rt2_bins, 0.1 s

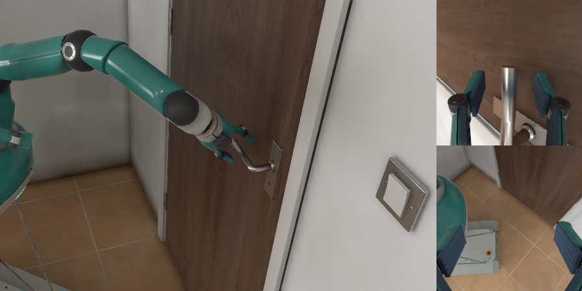R 435 -162 1230, 1 78 -63, 100 -3 -2, 96. L 730 254 1015, 39 60 -70, 50 51 71, 55. Camera 998 -710 1779, -25 75 -61, 92 37 8

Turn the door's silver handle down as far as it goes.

0 128 128 128 128 128 128 0 128 129 127 128 128 128 216
